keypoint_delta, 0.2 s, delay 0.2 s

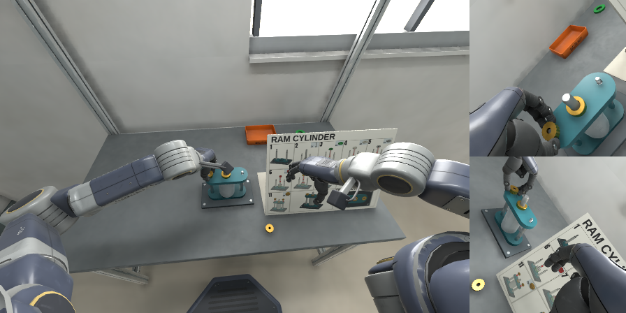R 193 445 255, 0 100 0, -57 0 82, 76, tips 14 1 124, 23 93 126, 6 93 126, -10 40 66, -22 39 59. L -86 495 339, 0 100 0, -18 0 -98, 20, tips 15 -31 124, 24 -65 125, 6 -66 125, -10 -42 56, -22 -42 51. Base. Head -5 50. Camera 647, 0 77 64, 100 0 0

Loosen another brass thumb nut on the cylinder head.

R501500500t500500500i500500500m500500500r500500500l500500500 L501499501523501520477501481t503481494i499508498m500510496r500500500l500500500 B500500500
